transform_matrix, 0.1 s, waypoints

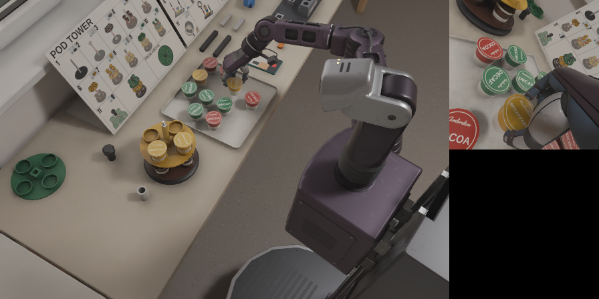R 530 -282 78, 0 0 -100, 58 81 0, 26, tips 13 12 104, 13 64 105, 6 37 59, -8 34 52, -17 33 48. Base. Camera -1 396 999, 36 -42 -83, -77 -64 0
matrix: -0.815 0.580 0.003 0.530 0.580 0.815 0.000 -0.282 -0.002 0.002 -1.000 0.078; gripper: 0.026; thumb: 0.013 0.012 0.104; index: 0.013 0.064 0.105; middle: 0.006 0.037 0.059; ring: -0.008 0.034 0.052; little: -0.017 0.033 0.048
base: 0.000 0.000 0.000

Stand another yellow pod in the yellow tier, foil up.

matrix: -0.814 0.581 -0.002 0.543 0.581 0.814 0.004 -0.265 0.003 0.002 -1.000 0.127; gripper: 0.011; thumb: 0.013 0.023 0.103; index: 0.014 0.053 0.104; middle: 0.006 0.037 0.056; ring: -0.008 0.034 0.051; little: -0.017 0.033 0.046
base: 0.000 0.000 -0.001
